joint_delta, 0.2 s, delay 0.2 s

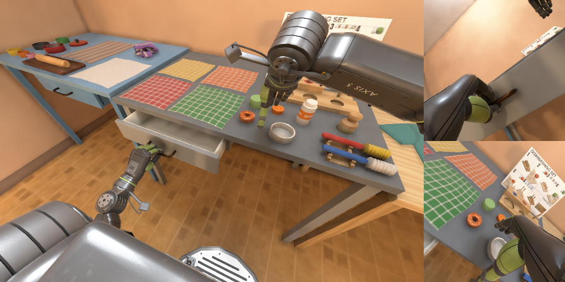R joints 103 13 -79 96 -113 97 -101, 492 28 959, 0 0 -100, 100 0 0, 96, tips 15 -12 123, 21 106 124, 4 106 125, -13 107 122, -28 104 102. L joints -29 1 36 122 115 -32 -93, 375 359 755, 90 -5 -44, -44 2 -90, 0, tips 15 -43 124, 21 -50 124, 5 -47 122, -13 -48 121, -29 -57 110. Torso joints 257. Base. Head 22 47. Camera 96 32 1226, 64 25 -73, 37 -93 0

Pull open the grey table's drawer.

R500501500502500500501500 L479487513517510491501501t507459473i498518490m500507496r502505498l501505499
